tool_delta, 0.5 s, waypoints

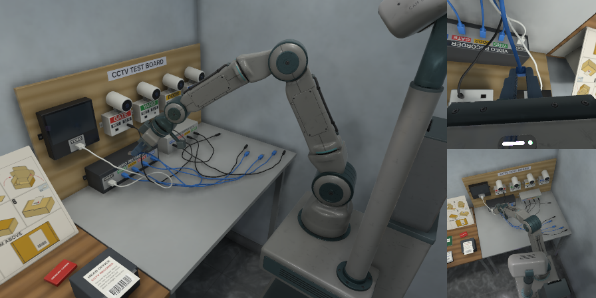R -278 527 873, -68 73 10, -16 0 -99, 14. Base. Camera 717, 1 51 86, 100 -3 0

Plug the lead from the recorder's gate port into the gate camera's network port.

R444423530533488530486 B500500500
